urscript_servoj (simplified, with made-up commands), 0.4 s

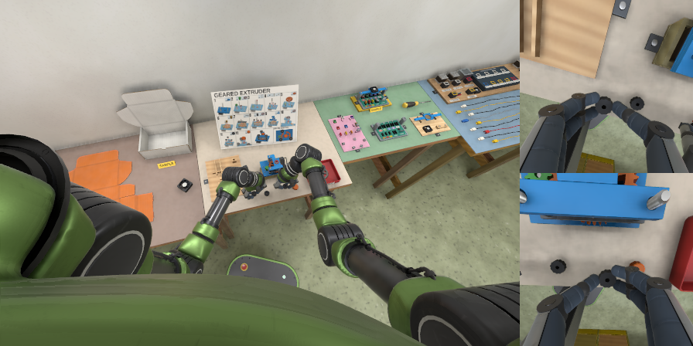R joints -18 18 63 38 -92 71, 502 -12 53, 1 -1 -100, 57 -82 1, 16, tips 0 -18 145, 12 15 146, -12 16 147. L joints -9 -9 95 30 -59 128, 436 117 53, -1 1 -100, 61 -79 -2, 16, tips 0 16 145, 12 -18 146, -12 -18 147. Torso joints 826. Base. Head 13 63. Camera 96 15 962, 44 10 -89, 22 -98 0
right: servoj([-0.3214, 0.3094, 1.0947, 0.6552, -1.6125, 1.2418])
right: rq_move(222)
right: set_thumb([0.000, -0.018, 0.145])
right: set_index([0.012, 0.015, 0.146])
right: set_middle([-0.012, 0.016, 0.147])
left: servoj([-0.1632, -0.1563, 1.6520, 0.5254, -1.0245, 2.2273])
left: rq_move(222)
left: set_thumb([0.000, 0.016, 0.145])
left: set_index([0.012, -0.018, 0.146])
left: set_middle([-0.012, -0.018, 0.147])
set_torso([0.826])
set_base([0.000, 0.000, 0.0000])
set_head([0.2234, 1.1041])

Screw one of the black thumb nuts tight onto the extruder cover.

right: servoj([-0.2205, 0.2321, 1.4159, 0.7616, -1.6499, 1.5362])
right: rq_move(252)
right: set_thumb([0.000, -0.011, 0.142])
right: set_index([0.012, 0.010, 0.144])
right: set_middle([-0.012, 0.009, 0.145])
left: servoj([-0.1971, -0.1294, 1.8727, 0.3464, -1.1519, 2.5885])
left: rq_move(252)
left: set_thumb([0.000, 0.009, 0.143])
left: set_index([0.012, -0.014, 0.145])
left: set_middle([-0.012, -0.012, 0.145])
set_base([0.000, 0.000, 0.0001])
